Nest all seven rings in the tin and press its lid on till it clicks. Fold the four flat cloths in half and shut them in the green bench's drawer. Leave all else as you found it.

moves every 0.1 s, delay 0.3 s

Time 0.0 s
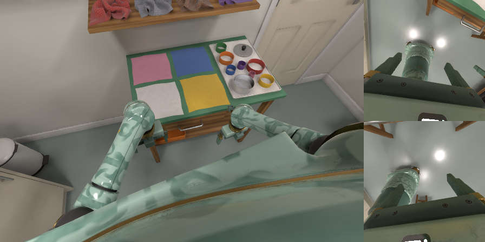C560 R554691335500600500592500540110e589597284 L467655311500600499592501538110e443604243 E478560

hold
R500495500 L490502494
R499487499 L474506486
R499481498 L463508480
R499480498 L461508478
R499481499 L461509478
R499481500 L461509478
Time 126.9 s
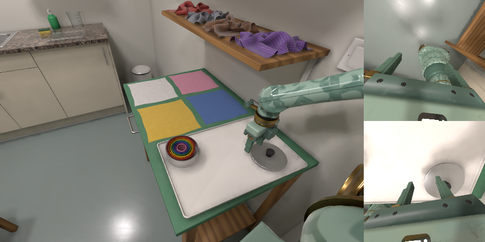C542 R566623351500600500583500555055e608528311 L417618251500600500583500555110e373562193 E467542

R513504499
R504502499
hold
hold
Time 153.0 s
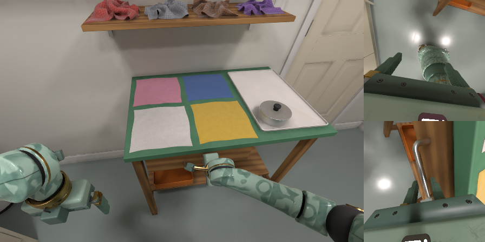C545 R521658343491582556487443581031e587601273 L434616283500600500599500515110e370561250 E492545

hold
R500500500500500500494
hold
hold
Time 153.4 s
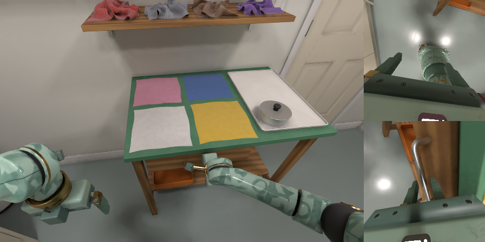C545 R521661345491582556487443581031e585601273 L434616283500600500599500515110e370561250 E492545

hold
R500499500501500500474
hold
hold
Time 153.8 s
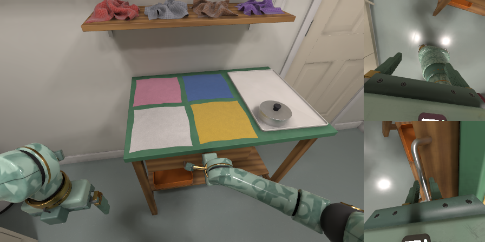C545 R521661345491582556487443581025e585601273 L434616283500600500599500515110e370561250 E492545

hold
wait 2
R501500494
R502500489
R502500484
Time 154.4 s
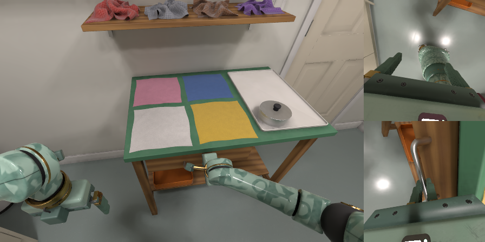C545 R521660345491582557486442580012e585601273 L434616283500600500599500515110e370561250 E492545

R503500481
R503500475
R504500469
R505500465
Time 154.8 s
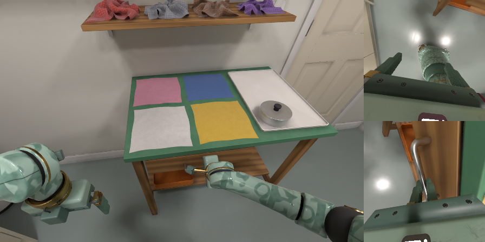C545 R521660342491581558487442580012e587601271 L434616283500600500599500515110e370561250 E492545

R505500465
R505500465
R505500465
R505500465
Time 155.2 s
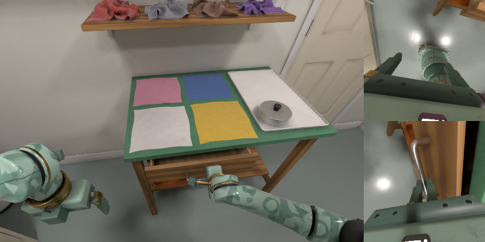C545 R523660331491581558487441580012e591602265 L434616283500600500599500515110e370561250 E492545

R505499465
R505499464e511498484
R505499464
R505499465
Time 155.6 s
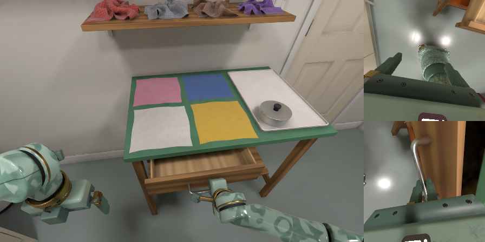C545 R525660318491581558487441580012e595603257 L434616283500600500599500515110e370561250 E492545

R505499464
R505499464
R505499466
R504499472
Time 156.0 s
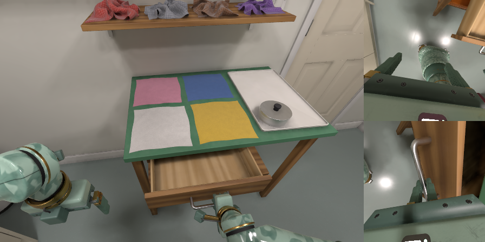C545 R527661305491581558487441580012e599602250 L434616283500600500599500515110e370561250 E492545

R503499479
R502499482
R502499483
hold
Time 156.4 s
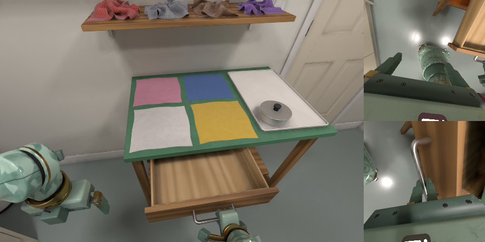C545 R529661295491581558487441580012e602601244 L434616283500600500599500515110e370561250 E492545

R501499491
R501499494498501501500
hold
hold
